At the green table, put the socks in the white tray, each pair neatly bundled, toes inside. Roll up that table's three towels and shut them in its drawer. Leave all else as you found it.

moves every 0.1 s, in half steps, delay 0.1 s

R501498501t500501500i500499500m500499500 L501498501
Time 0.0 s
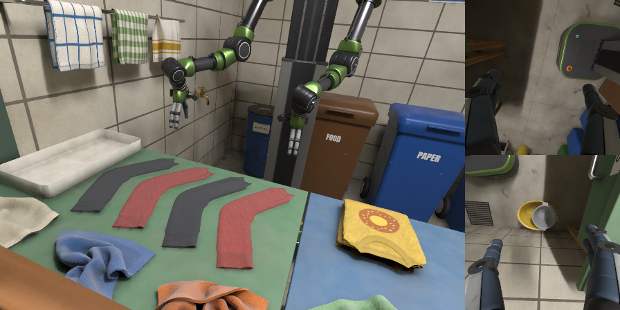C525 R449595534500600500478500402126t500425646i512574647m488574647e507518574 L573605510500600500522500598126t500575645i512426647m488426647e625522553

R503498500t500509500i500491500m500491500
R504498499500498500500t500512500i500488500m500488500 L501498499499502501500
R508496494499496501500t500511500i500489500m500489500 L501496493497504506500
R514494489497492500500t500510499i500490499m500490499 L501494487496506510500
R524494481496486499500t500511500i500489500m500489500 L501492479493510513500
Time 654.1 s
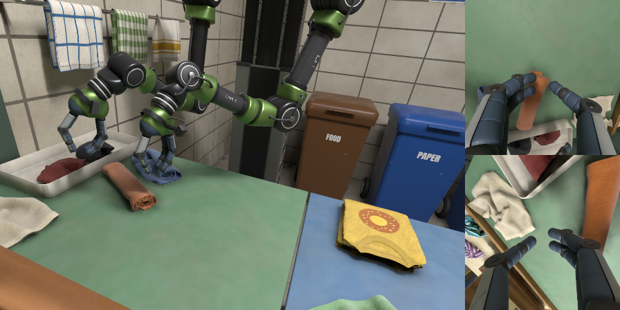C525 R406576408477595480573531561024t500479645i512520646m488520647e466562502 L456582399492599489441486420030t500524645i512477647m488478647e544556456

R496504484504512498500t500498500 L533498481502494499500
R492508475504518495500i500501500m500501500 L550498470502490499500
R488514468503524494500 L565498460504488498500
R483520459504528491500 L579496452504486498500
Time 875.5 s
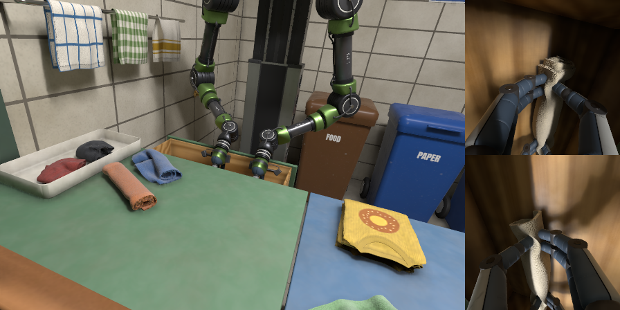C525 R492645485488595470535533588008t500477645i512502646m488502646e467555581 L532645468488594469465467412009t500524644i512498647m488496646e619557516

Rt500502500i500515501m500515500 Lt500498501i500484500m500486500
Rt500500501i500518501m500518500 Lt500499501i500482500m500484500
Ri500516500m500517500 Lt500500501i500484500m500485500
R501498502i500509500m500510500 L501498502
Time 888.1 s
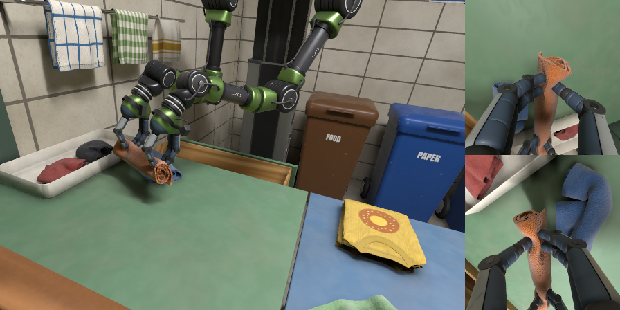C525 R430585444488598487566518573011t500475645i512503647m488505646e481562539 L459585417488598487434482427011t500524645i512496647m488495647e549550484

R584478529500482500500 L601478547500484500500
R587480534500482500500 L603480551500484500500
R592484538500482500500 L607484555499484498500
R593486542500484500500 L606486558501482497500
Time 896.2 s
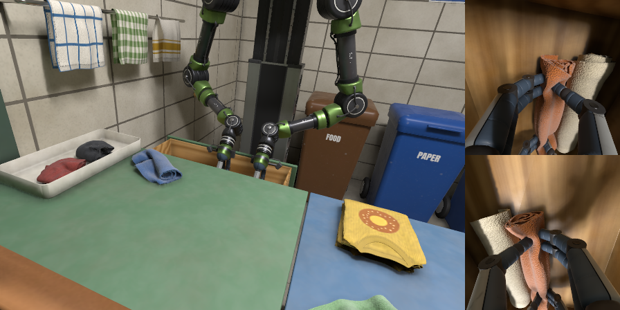C525 R499645497494598484536517592010t500476644i512502646m488504646e460553581 L536645482493598484463483409010t500522645i512496647m488495647e624555512

hold
hold
R497502495 L499502494
R495502489 L496502488
R493502481498500501500 L494502479498500501500
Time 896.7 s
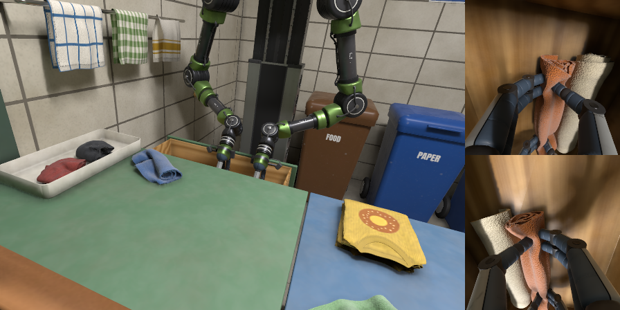C525 R499645496494598484536517592010t500476644i512502646m488504646e461554581 L536645481493598484463482409010t500522645i512496647m488495647e623556513

R489502474 L491500473
R487502471 L489500470
R486502469499500503500 L489500470497498499500
R488502472 L490502471
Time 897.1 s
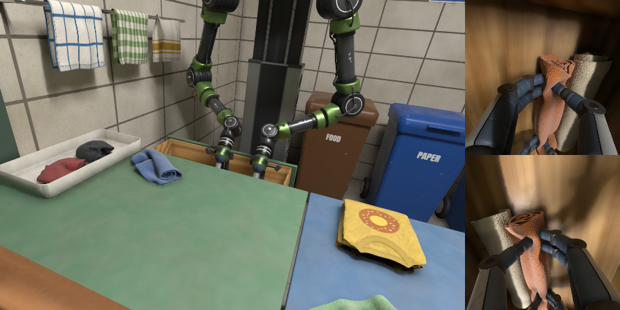C525 R497645492494598483536518591010t500476644i512502646m488504646e465554582 L534645477493598483463482409010t500522645i512496647m488495647e621556515

R491500478498500501500 L493502477
R493502486498500501500 L494502485498500501500
R496502493
R498502496
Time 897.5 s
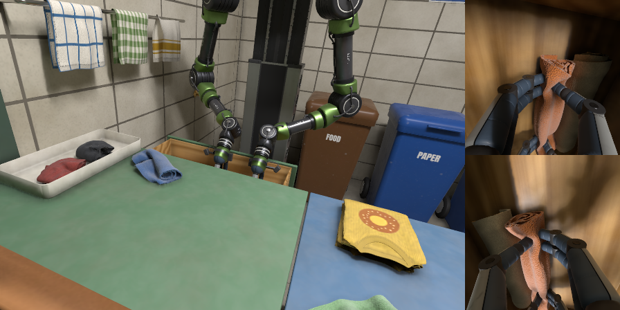C525 R496645490493598482536519591010t500476644i512502646m488504646e467555582 L533645475493598482464481409010t500522645i512496647m488495647e620557516

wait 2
R499498498t500509498i500494497m500495498 L501498497t500490497i500507496m500507496
R499496498t500506499i500504499m500504499 L501496497t500494499i500497498m500498498
Rt500502500i500515500m500514500 Lt500499500i500487499m500487499
Rt500501501i500518500m500516500 Lt500500501i500484500m500485500
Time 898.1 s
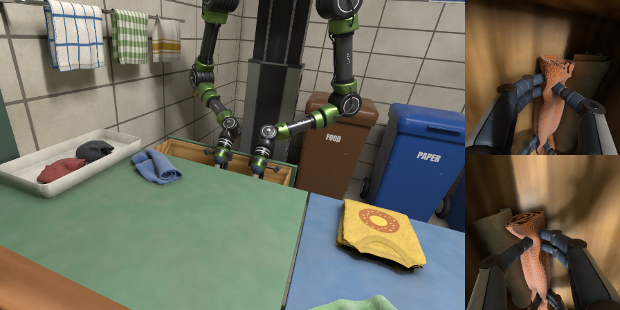C525 R496644489493598482536519591012t500477645i512506647m488508646e467555582 L533644474493598482464481409012t500522645i512493647m488492647e620557516

Ri500516500m500514500 Lt500501501i500486500m500486500
R500498500m500510500 L500498500t500501501i500490500m500490500
R501488502t500499501i500503500m500503500 L501488502t500501501i500497500m500497500
R502474504m500499500 L502474504t500502501
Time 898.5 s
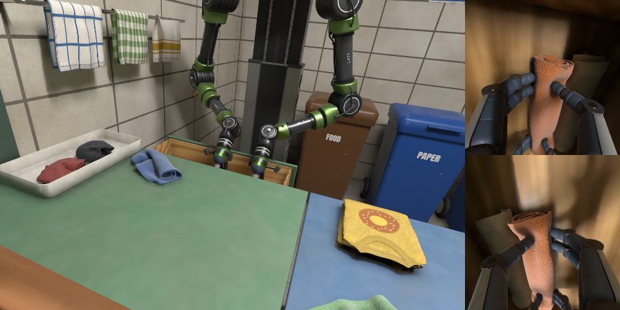C525 R496644489493598482536519591028t500478645i512523647m488524646e467555582 L533644474493598482464481409028t500522645i512477647m488477647e620557516

R503460505 L501460506i500502500m500502500
R504450507i500499500 L502450508t500501500
R505446509 L503446510t500500499
R505442509 L505444509t500499499
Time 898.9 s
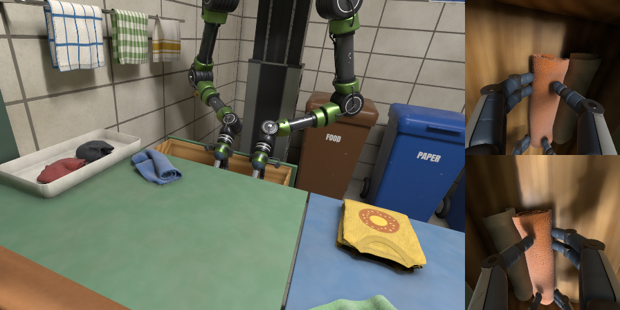C525 R496638490493598482536519591028t500477646i512522647m488522646e464553584 L533638475493598482464481409028t500524646i512478647m488478647e623555516

R503442510t500500499 L505442509
R504444507 L504444507
R504448507 L502448508
R503456505 L501456506
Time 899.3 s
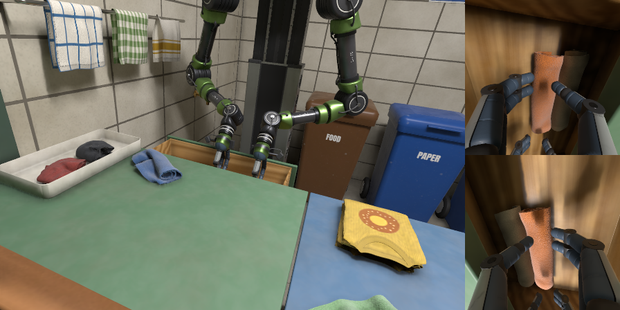C525 R497629492493598482536519591028t500477645i512522647m488522646e461552586 L534629476493598482464480409027t500523645i512479647m488478647e627554516

R502468504 L503468505
R501480502 L501480502
R501490502 L501488502
L500494500
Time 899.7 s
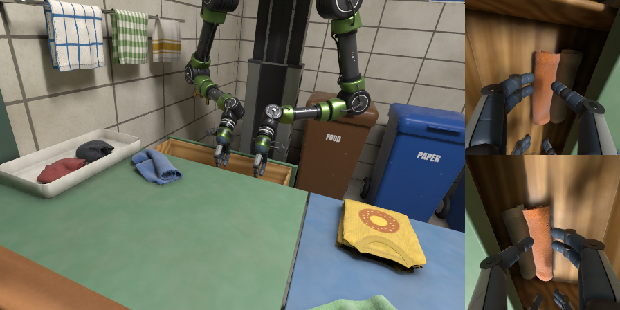C525 R497624492493598482536519591028t500477645i512522647m488522646e460551587 L534624477493598482464481409027t500523645i512479647m488478647e628554516

hold
hold
R500494500t500495500i500505500m500505500 L500496500t500504500i500495500m500496500
R500486500t500494500i500506500m500506500 L500488500t500506500i500493500m500494500
R498468501 L500470500t500506500i500494500
